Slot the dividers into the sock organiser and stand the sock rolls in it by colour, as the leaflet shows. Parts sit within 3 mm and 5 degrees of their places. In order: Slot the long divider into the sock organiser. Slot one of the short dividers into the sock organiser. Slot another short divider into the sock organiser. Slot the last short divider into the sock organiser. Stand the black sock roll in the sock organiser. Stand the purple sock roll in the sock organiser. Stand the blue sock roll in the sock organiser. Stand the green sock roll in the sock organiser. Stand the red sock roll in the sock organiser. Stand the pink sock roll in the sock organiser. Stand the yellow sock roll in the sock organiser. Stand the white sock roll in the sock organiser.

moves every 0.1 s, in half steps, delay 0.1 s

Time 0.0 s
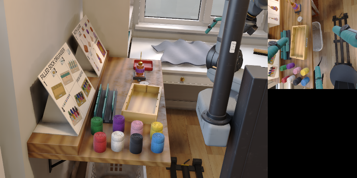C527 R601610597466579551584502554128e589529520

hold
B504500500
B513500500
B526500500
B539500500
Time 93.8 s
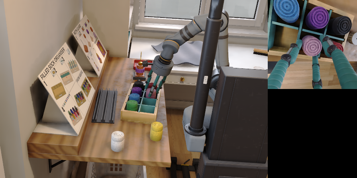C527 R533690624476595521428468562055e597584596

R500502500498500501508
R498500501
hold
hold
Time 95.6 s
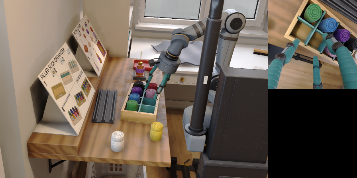C527 R535675589470595511410468531071e611583591

R506502394496468498500
R506502391497468499500
R505502392499468498500e472494482
R505504392499468498500
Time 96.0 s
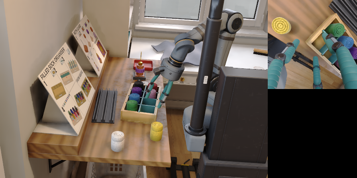C527 R536675569469595505406468512071e608584592

R511510388496466498500
R506522413496476498500
R499532446
R501524476
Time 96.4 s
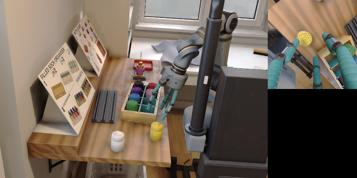C527 R537678548470595499405470492071e599583584

hold
R502500499
R500500500498498501500
hold
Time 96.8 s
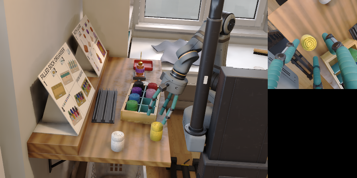C527 R538680546470595498405470492071e599583584

hold
R501520502
R500540504
R499546503
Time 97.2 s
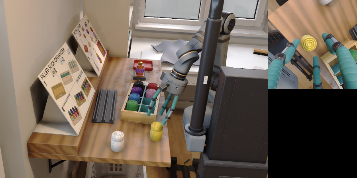C527 R538683546470595497405469492071e598584583

R500542500
R502534499
R503524501499500498477
R500512500
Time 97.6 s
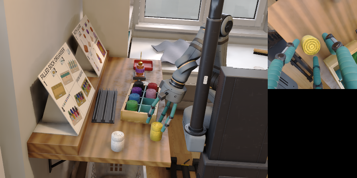C527 R538691546470595497405470492071e595585579

R498506501
hold
hold
hold
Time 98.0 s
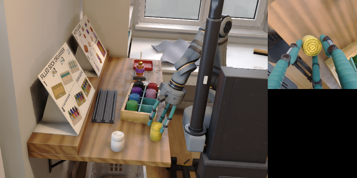C527 R538693546470595497405470492055e594585579

hold
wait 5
R500466500
R501432502
R502412506
